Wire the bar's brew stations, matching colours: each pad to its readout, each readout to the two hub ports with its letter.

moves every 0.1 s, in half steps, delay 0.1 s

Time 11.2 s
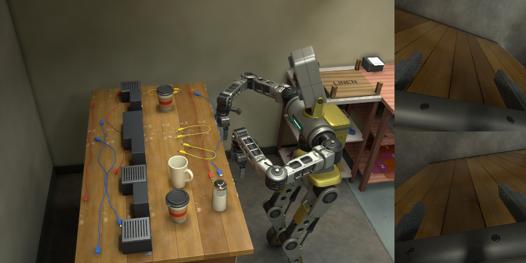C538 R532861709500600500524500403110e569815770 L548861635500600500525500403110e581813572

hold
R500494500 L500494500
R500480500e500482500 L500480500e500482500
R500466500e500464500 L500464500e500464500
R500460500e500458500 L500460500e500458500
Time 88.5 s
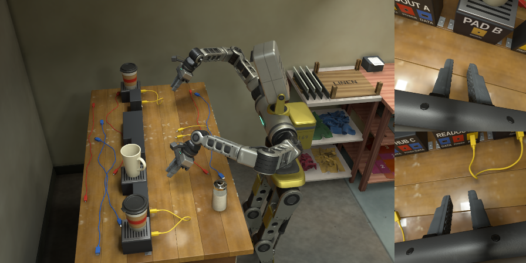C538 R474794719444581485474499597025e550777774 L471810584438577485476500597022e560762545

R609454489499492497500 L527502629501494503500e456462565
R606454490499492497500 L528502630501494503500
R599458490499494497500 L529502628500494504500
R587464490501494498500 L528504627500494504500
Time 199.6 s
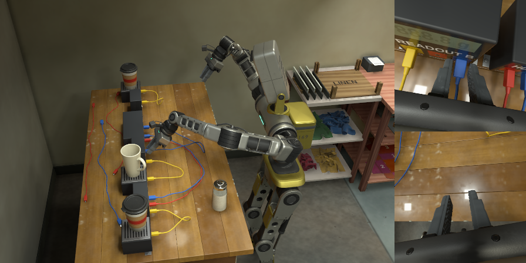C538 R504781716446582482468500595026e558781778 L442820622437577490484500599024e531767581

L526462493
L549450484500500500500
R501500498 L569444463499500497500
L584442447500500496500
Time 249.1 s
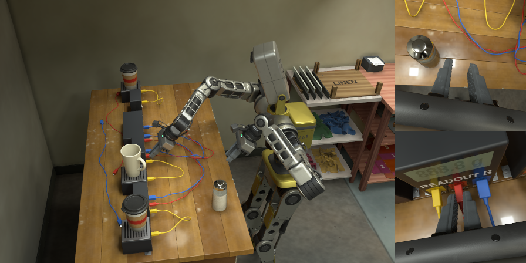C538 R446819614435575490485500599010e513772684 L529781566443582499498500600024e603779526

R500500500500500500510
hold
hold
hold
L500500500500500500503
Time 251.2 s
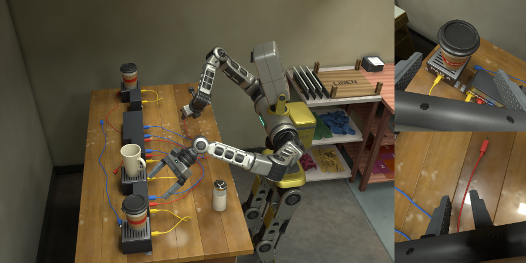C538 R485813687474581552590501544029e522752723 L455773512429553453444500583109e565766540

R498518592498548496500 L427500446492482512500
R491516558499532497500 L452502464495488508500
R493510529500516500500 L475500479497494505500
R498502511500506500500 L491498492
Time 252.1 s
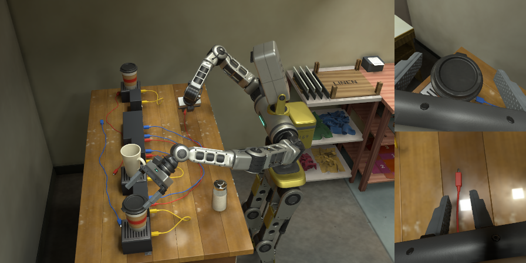C538 R484816699486582555597500524029e522755732 L446773505431547446438500579109e552768549

hold
R496510509500498500500 L493508496
R494520520500496500500 L486518489
R490530534500494500500 L476532485
R487538542500492500500 L470542483499498502500
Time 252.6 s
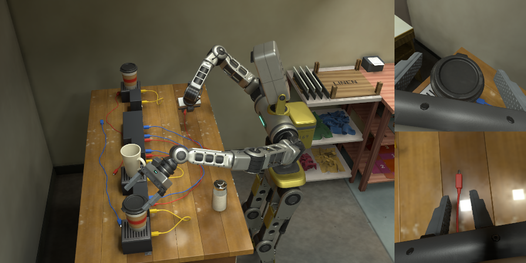C538 R483819702485582555596500526029e522757735 L444776503431547446438500579109e548771552

R490538538500492500500 L475546487
R492532528 L485540490
R496522514500498500500 L494528494
R500512504 L499518497
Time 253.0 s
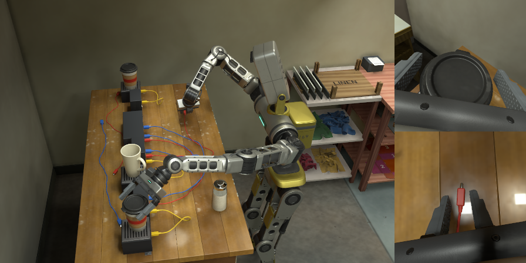C538 R481826709483582554595500530029e522761740 L439785501431547445437500578109e544776554

L500510500
R500502500
hold
R500502500500500500471 L502500501500500500497
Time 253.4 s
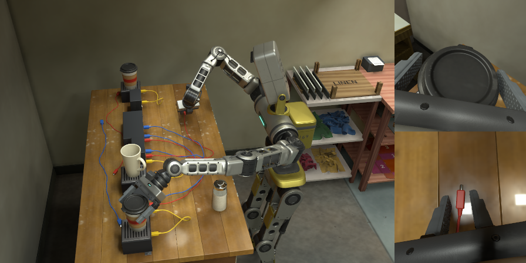C538 R481827709482582555595500531029e522761740 L439787501431547445437500578109e544776553

L500500500500500500496
hold
L499500502500500500497
hold
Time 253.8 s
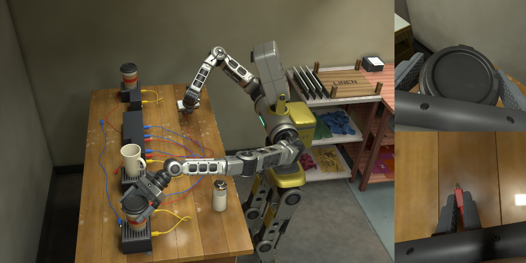C538 R481827709482582555595500531010e522761740 L439787501431547445437500578102e545776553

L500500500500500500497
hold
L500500500500500500497
hold
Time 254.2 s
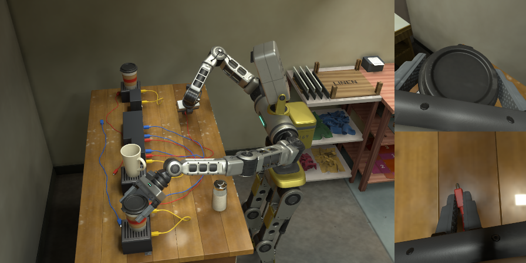C538 R481827709482582555595500531010e522761740 L440787501431546445437500578097e545776553

hold
hold
hold
R500494500 L498492499
R497484498500498500500 L500484500
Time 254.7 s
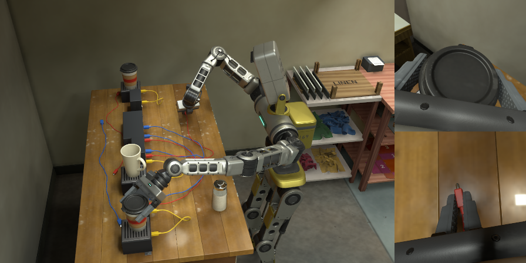C538 R481827709482582555595500531010e522761740 L440786500431546445437500578097e544776553

R490472489500490500500 L507474504
R484466478500480500500 L517466506
R473470464502468501500 L535472513500498500500
R463476455502460501500e498486477 L549484520500496500500
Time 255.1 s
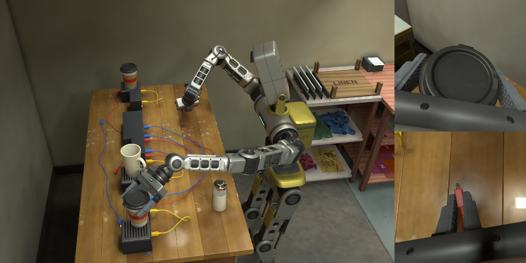C538 R477821705474582552590500545010e523758739 L443780502431546444437500578097e549772550

R456482446500452500500e496490476 L562496530501496498500
R453486436500446500500 L572504539501496498500
R451490433499442502500 L579510548500494500500
R449492432499442502500 L580516554500494500500e571494463
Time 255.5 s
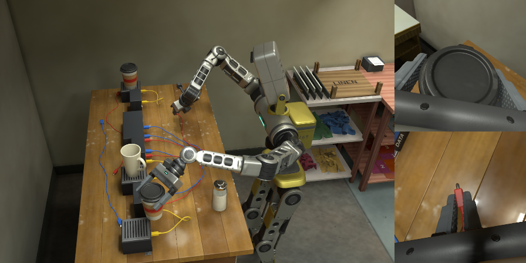C538 R467817691456582538565500576010e521757734 L459780511433546442434500575097e566769538

R450492430500442500500 L578520557500494500500
R451492428500440500500 L573524561501494498500
R451494428499440502500 L564530563501494498500
R451496428499440502500 L553536565501494498500
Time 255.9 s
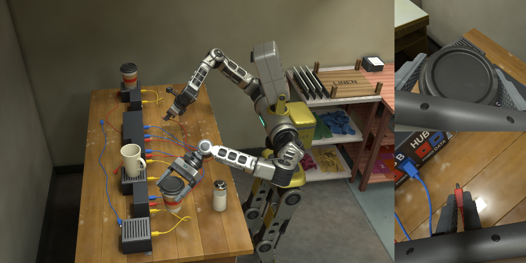C538 R456816675444581515526499597010e518760731 L475785524436546439431500572097e577770533

R452502431499444502500 L537542561501494498500
R453510439499452502500e483520482 L515546550
R460518455499466502500 L500548533500498500500
R465522473500480500500 L494550517500498500500e482502505
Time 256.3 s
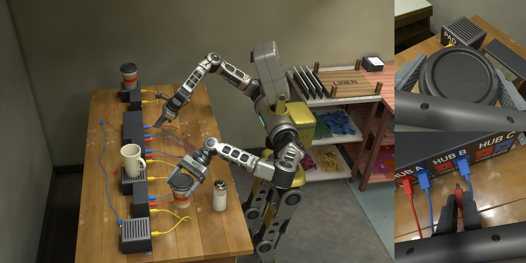C538 R445818662442581494489499599010e515764727 L479796535438546437429500570097e576772533

R474522485500490500500 L495546508
R484516495 L498538503
R493508500 L500530500
L501518498
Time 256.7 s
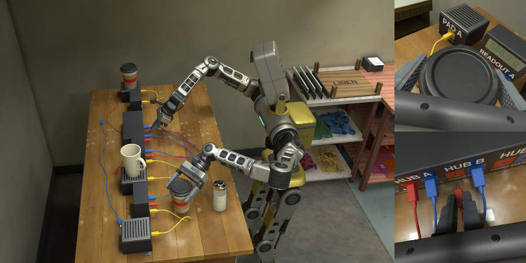C538 R442821661442581492486499599010e513767725 L479804536438546437429500570097e574773533

L500508496
R500500500 L498504492
L495502485
L494500480
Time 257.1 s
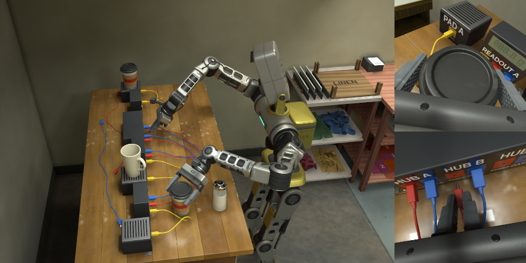C538 R442821661442581492486499599010e513767725 L478805533438547437429500570097e575774532

L495500482
L498502489
L499502494
hold
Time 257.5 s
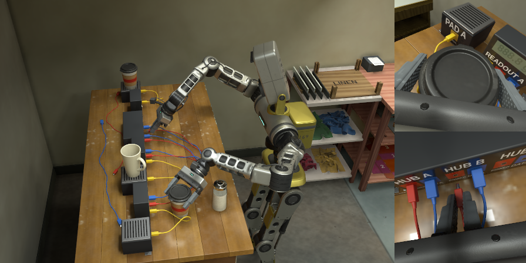C538 R442821661442581492486499599010e513767725 L478805531438547437429500570097e575775532

hold
hold
L500500500500500500513
hold
hold
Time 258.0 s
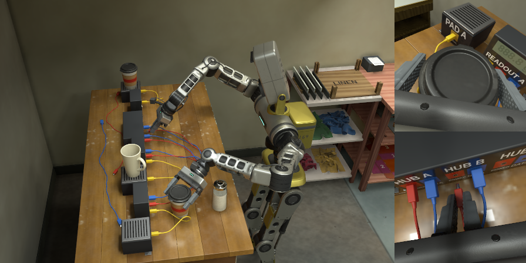C538 R442821661442581492486499599010e513767725 L478805531438547437429500570110e575775532

hold
R496500500498500499500
R487498499498498496500
R482498498
R485500497501498498500
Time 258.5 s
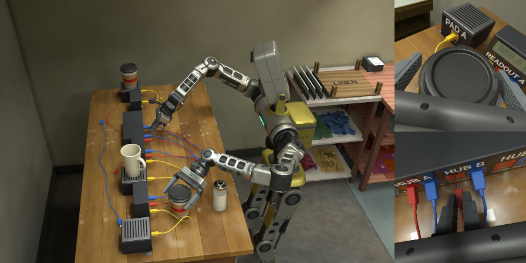C538 R440821660443582491485501599010e512768724 L477805531438547437429500570110e575775532

R483500496
R479500496499500502500
R478500498
hold
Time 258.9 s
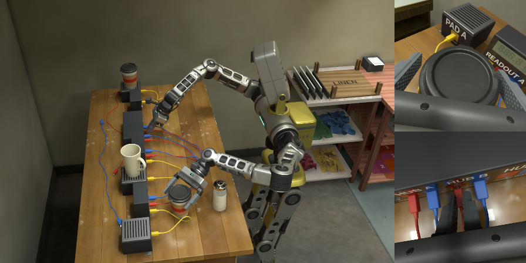C538 R437820660444582491485501599010e511769722 L478805531438546437429500570110e575775532

R487500499500500504500
hold
hold
hold
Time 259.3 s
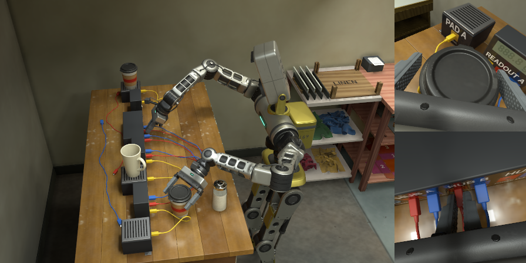C538 R436820660443582491485500599010e511769722 L478805531438546437429500570110e575775532

hold
L496502500
L494502498
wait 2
L498502499
R498502499500500500500
hold
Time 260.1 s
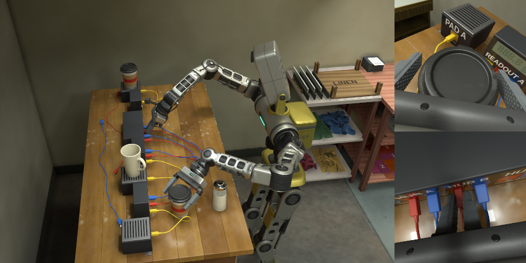C538 R436820660443582491485500599010e511769722 L477805531438546437429500570110e575775532

hold
hold
R500500500
hold
hold
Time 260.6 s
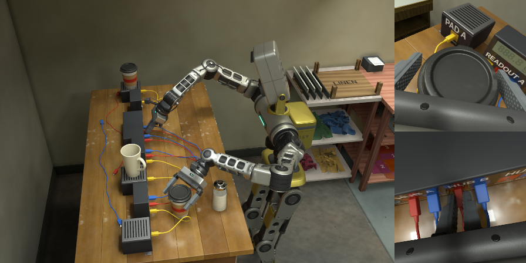C538 R436820660443582491485500599010e511769722 L477805531438547437429500570110e575775532

hold
R500500500500500500510
R500500500500500500509
hold
R500496500 L502494504
